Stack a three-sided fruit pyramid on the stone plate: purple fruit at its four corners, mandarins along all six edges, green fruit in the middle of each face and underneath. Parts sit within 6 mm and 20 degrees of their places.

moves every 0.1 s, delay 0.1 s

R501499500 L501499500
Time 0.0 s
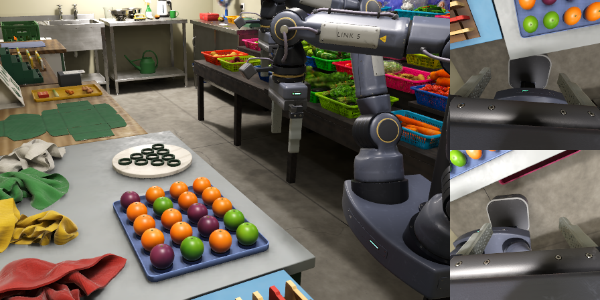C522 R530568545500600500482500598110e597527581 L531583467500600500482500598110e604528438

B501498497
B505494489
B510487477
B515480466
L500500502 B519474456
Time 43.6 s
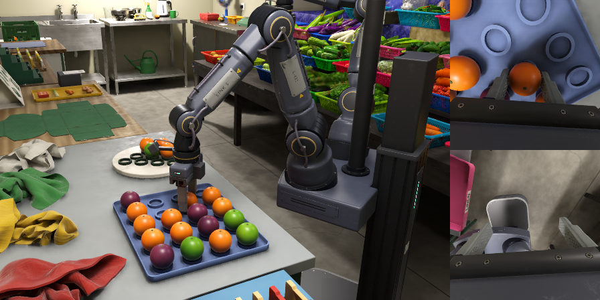C522 R553568681500600500558500581110e625527657 L475642505500600500532500595049e527530528

hold
hold
L501497500
L501494500
L500489501
L498483505500499500500
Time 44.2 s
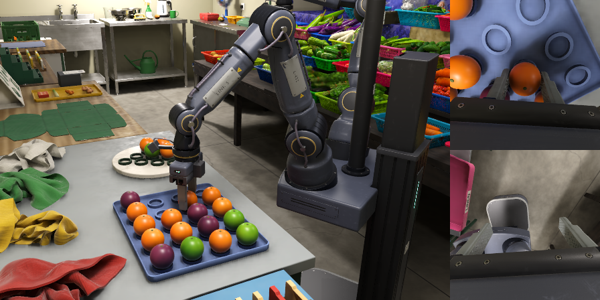C522 R553568681500600500558500581110e625527657 L475640505500600500532500595048e529529528

L492478515501495500500
L486477524500490500500
L481482532500485500500
L479490536500482500500
L477494540500481500500
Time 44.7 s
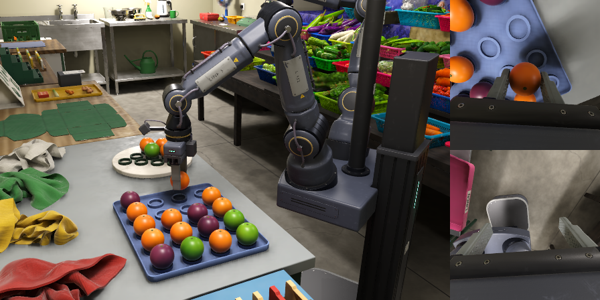C522 R553568681500600500558500581110e625527657 L467631519500600500511500599048e531528529

L476495541500481501500e483502519
L475495543501481501500
L474495546501482500500
L473495548500483500500
L472495547500485501500
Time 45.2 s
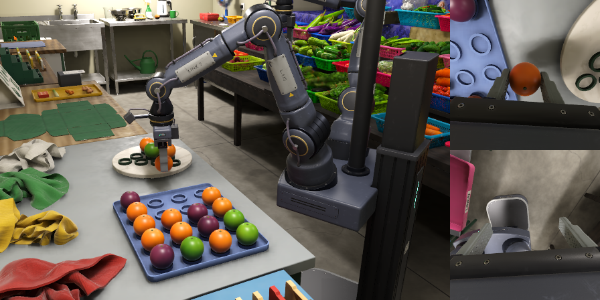C522 R553568681500600500558500581110e625527657 L453629542501600500478501598048e520531541

L472495547501488501500
L473495547501490500500
L473495547500492500500
L472494548500494501500
L472494547500496501500
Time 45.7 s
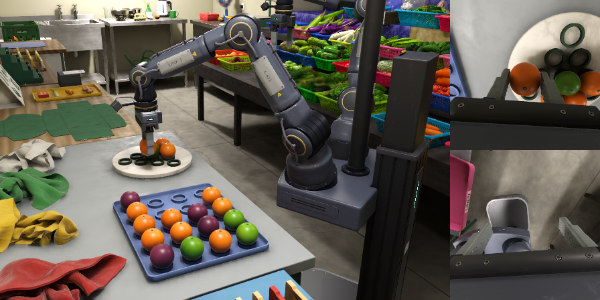C522 R553568681500600500558500581110e626527657 L437626568500600500461500592048e509538557

L472495546501496500500
L476500540501496500500
L481506533500497501500
L489509520500498501500
L495509509
